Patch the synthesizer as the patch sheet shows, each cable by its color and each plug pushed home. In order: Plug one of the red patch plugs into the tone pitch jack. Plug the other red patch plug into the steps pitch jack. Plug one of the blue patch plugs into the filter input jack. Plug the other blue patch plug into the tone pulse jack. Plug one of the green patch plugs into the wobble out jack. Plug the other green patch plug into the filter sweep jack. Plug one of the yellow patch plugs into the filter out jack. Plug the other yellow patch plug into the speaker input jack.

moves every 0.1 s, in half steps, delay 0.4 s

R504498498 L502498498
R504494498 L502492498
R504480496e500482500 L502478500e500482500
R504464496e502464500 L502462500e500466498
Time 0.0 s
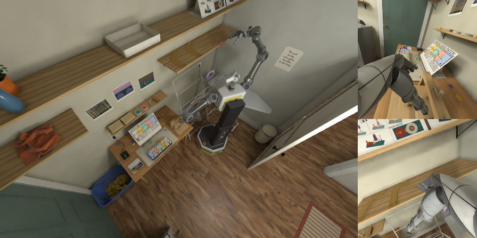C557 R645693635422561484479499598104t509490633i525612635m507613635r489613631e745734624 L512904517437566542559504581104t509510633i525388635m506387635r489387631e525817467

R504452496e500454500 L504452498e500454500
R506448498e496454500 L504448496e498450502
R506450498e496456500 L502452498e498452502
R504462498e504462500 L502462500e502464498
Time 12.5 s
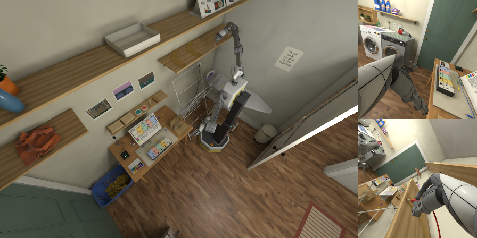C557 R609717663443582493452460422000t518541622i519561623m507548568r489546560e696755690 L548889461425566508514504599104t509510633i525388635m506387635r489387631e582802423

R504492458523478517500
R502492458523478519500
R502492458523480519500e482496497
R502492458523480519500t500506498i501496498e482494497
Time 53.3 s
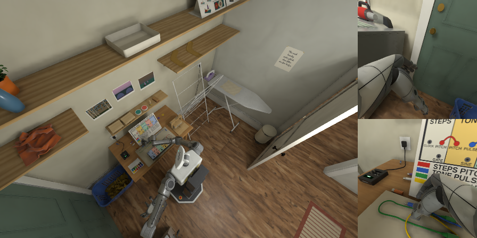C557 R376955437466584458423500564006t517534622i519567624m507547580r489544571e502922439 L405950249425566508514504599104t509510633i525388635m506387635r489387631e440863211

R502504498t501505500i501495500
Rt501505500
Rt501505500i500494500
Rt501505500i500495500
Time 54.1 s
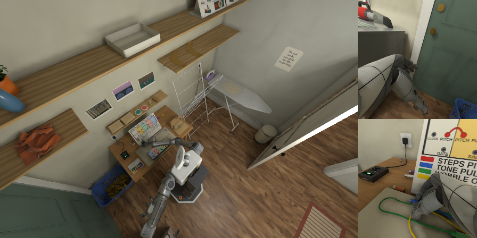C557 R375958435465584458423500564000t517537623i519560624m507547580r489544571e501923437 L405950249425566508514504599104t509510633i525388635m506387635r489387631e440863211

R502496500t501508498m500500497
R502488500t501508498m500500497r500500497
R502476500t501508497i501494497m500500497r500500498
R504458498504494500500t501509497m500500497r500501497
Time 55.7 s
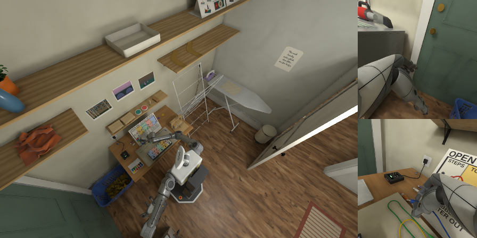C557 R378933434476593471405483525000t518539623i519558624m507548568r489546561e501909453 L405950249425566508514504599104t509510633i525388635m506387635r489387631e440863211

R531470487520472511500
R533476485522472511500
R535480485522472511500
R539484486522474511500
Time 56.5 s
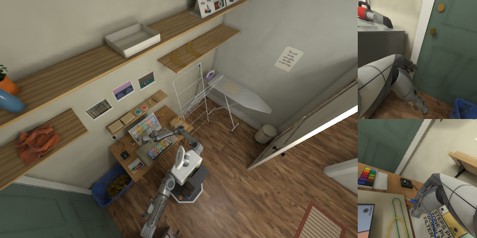C557 R390921429469595493409469473000t518539623i519558624m507548568r489546560e511898467 L405950249425566508514504599104t509510633i525388635m506387635r489387631e440863211

R539498486523476515500
R541500486523476515500
R541500484523476515500
R541502484523478515500t502514494i503487492
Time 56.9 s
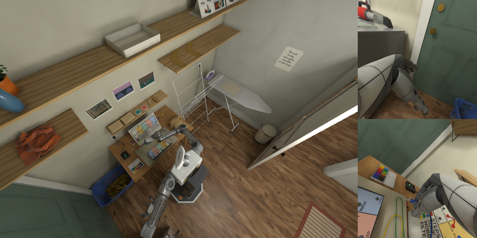C557 R398919426460592503420466451000t518539623i519558624m507548568r489546560e518897471 L405950249425566508514504599104t509510633i525388635m506387635r489387631e440863211

R541502486523478515500t502515494i503486492
R541504484523478517500t502514494i500486491
R541504486523480517500t501510497i498492496
R543508486525480517500t501512496i502490495
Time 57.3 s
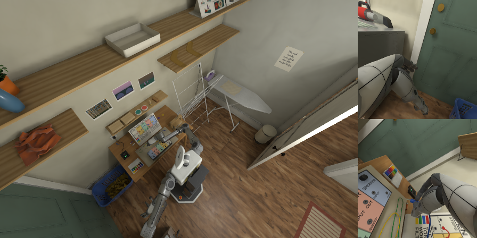C557 R406919423448585511434468432000t518539623i522558625m507548568r489546560e526896474 L405950249425566508514504599104t509510633i525388635m506387635r489387631e440863211

R543508486525480517500t501512496
R543512484525480517500t501512495i502489494
R541516486525482519500t501513495
R526514491515488513500t501513495
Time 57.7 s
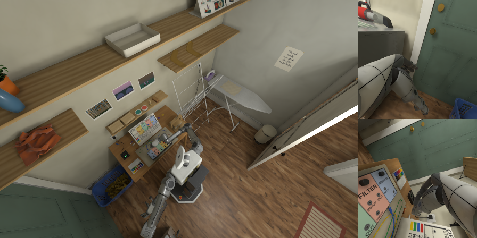C557 R414920420436575517449475418000t519543622i520554622m507548568r489546560e534897476 L405950249425566508514504599104t509510633i525388635m506387635r489387631e440863211

Rt501510496i502491495m500501498r500501498
Rt501503499i501497499m500501497
Rt500501499i500500499m500501500r499500500
R500496502t500500499i499500499m500499503r500499502
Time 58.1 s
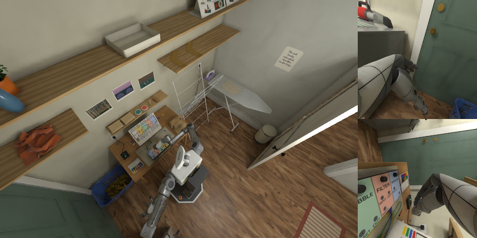C557 R421923418425563520462484409000t519543622i520554623m507548568r489546560e541900476 L405950249425566508514504599104t509510633i525388635m506387635r489387631e439863211

R488488505494504492500t500497500i500504500m500499505r500498505
R474482511489506484500t499492500i499511501m500499506r500497508
R459482514483508477500t498489501i498514501m500498509r500500507
R455484516481510473500m500499509r500499506
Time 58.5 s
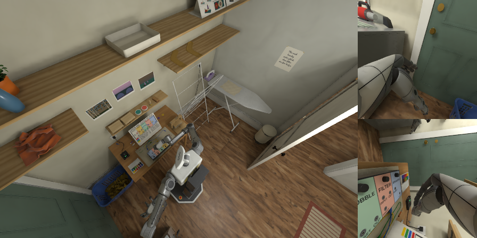C557 R421923417425563520463484409000t518543622i521555623m507549567r489547559e541899476 L405950249425566508514504599104t509510633i525388635m506387635r489387631e439863211

R455486518481510471500t499496500r500499505
R457488518481510471500
R457490516479510473500
R457494516479510473500
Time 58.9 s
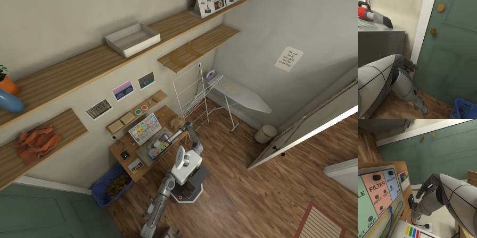C557 R413920420437576516454481413009t517532622i519569624m507546577r489545568e530888478 L405950249425566507514504599104t509510633i525388635m506387635r489387631e440863211

R459496518481510471500t500501500i499499500
R459500516481510471500
R461506516481510471500i500499500
R463510514481510473500
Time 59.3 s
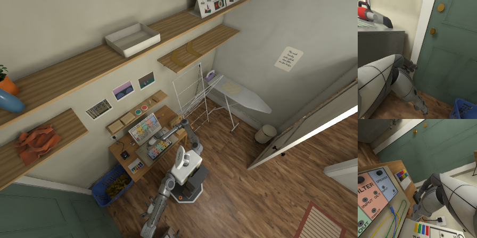C557 R404920424456589507444479420011t517532622i518570624m507547580r489543572e518875478 L405950249425566507514504599104t509510633i525388635m506387635r489387631e440863211

R467516515481512473500
R471524513481512471500
R476530511481510473500
R482534509481510473500
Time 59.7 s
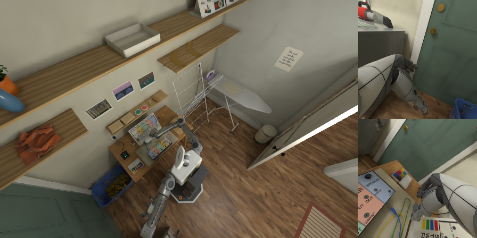C557 R395922427476597496434481427010t517532622i518569624m507547580r489543572e506868474 L405950249425566507514504599104t509510633i525388635m506387635r489387631e440863211

R486538507481510473500
R488542505481510471500
R490544504481510471500
R494546502483512473500
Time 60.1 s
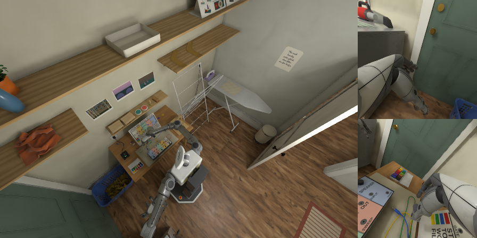C557 R391927429494599484426485434010t517532622i518569624m507547580r489543572e498870469 L405950249425566507514504599104t509510633i525388635m506387635r489387631e440863211

R496548502483510473500
R500548498485508475500
R502544494491506486500
R506536494496504494500
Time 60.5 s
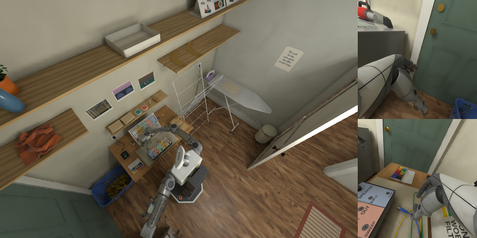C557 R388938429515593468418494443010t517532622i518569624m507547580r489543572e485877457 L405950249425566507514504599104t509510633i525388635m506387635r489387631e440863211

R506518496
hold
hold
R504500500
